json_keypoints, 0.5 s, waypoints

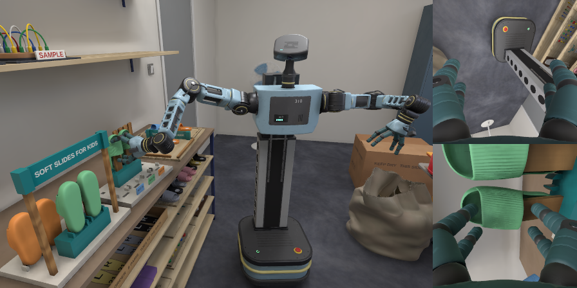R 333 -771 185, -32 -92 -23, 9 21 -97, 67, tips 19 -42 131, 19 42 131, -19 42 131, -19 -41 131. L 242 413 138, -13 -37 -92, 6 -93 36, 112, tips 19 66 131, 19 -66 131, -19 -66 131, -19 66 131. Base. Camera 1332 -368 594, -93 0 -37, 1 100 -2
{"right": {"points": [371.7, -661.4, 212.4, 328.9, -780.8, 227.1, 336.6, -762.1, 142.2], "thumb": [18.6, -41.6, 130.7], "index": [18.6, 41.8, 130.8], "middle": [-18.6, 41.8, 130.9], "ring": [-18.6, -41.4, 131.0]}, "left": {"points": [258.7, 456.5, 248.3, 246.7, 351.3, 161.5, 238.2, 473.9, 114.1], "thumb": [18.6, 66.1, 131.0], "index": [18.6, -66.1, 131.0], "middle": [-18.6, -66.1, 131.0], "ring": [-18.6, 66.1, 131.0]}, "base": [0.0, 0.0, 0.000]}

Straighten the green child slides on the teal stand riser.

{"right": {"points": [384.8, -625.1, 215.2, 342.0, -744.5, 230.1, 349.8, -725.7, 144.8], "thumb": [18.6, -41.0, 130.7], "index": [18.6, 42.4, 130.8], "middle": [-18.6, 42.4, 130.9], "ring": [-18.6, -41.1, 131.0]}, "left": {"points": [258.5, 456.2, 248.5, 246.6, 351.6, 161.1, 238.1, 474.4, 114.3]}, "base": [-0.1, 0.0, 0.000]}
